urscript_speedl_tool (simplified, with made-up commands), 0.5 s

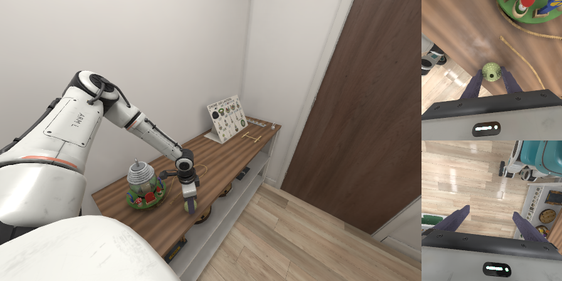R 378 212 -113, 0 100 0, -77 0 64, 128. L -91 575 380, 0 100 0, -28 0 96, 53. Base. Head 40 32. Camera 589, 0 53 85, 100 0 0

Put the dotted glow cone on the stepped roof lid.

right: speedl(in_tool([0.000, 0.000, 0.000, 0.00, 0.00, 0.00]), a=5)
right: rq_move(0)
left: speedl(in_tool([0.006, 0.005, -0.044, 0.00, 0.00, 0.00]), a=5)
left: rq_move(168)
set_base([0.000, 0.000, 0.000])
set_head([0.00, 0.00])
